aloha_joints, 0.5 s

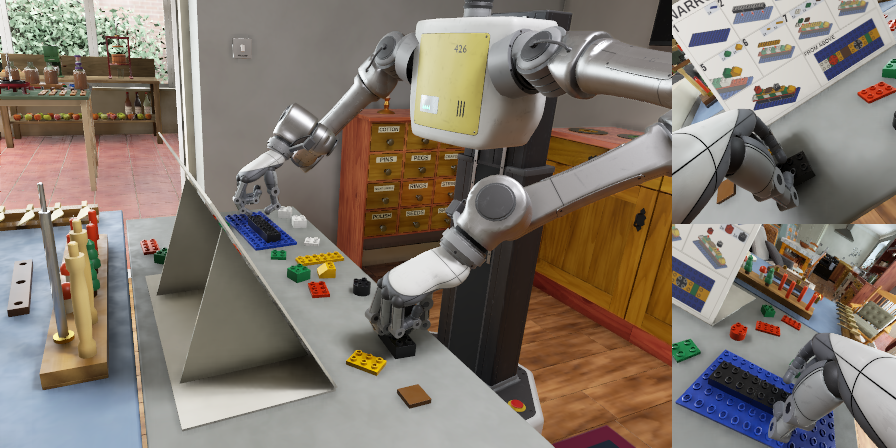R joints 24 37 -48 129 11 -93 73, 537 -154 42, 2 14 -99, 99 -12 0, 15, tips 16 29 122, 17 73 124, 7 46 80, -11 44 71. L joints 33 85 -69 117 38 -25 61, 552 380 23, -3 -15 -99, -98 21 0, 5, tips 17 -35 122, 18 -66 124, 7 -47 76, -11 -44 68. Torso joints 670. Base. Camera 985 863 414, -52 -79 -33, -85 53 5
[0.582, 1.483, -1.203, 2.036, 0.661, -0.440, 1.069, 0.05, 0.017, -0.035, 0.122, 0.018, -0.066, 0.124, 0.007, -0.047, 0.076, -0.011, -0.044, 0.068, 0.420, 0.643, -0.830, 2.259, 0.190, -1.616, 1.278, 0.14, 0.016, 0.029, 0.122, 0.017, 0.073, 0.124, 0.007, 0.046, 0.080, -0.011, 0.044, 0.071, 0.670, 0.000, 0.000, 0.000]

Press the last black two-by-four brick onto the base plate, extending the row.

[0.652, 1.513, -1.195, 2.150, 0.677, -0.549, 1.130, 0.00, 0.018, -0.041, 0.120, 0.020, -0.060, 0.122, 0.007, -0.047, 0.071, -0.011, -0.045, 0.063, 0.436, 0.755, -0.765, 2.253, 0.372, -1.453, 1.113, 0.14, 0.016, 0.028, 0.122, 0.017, 0.073, 0.124, 0.007, 0.047, 0.079, -0.011, 0.044, 0.070, 0.670, 0.000, 0.000, 0.000]
